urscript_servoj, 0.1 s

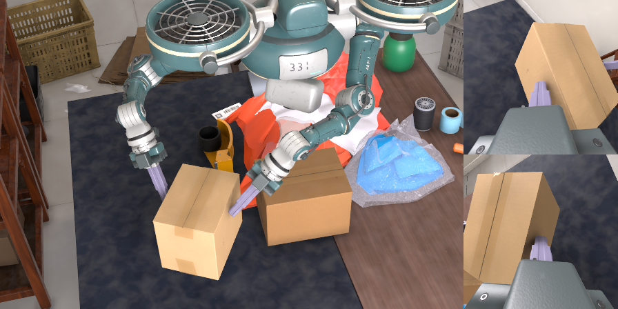R joints -42 46 50 117 77 -75 15, 252 -395 253, 48 20 -85, -31 -87 -38, 0. L joints 52 -15 -65 59 58 -54 19, 340 -235 249, 9 -70 -71, -65 -58 49, 0. Torso joints 618. Camera 1499 -408 1539, -72 11 -68, 21 98 -6
servoj([-0.7389, 0.7980, 0.8716, 2.0422, 1.3522, -1.3094, 0.2638]) # right
rq_move(255) # right
servoj([0.9064, -0.2619, -1.1412, 1.0314, 1.0098, -0.9358, 0.3359]) # left
rq_move(255) # left
set_torso([0.618])

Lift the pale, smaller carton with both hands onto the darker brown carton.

servoj([-0.7288, 0.7924, 0.8549, 2.0301, 1.3571, -1.2961, 0.2457]) # right
servoj([0.8979, -0.2757, -1.1434, 1.0079, 1.0251, -0.9131, 0.3128]) # left
set_torso([0.642])
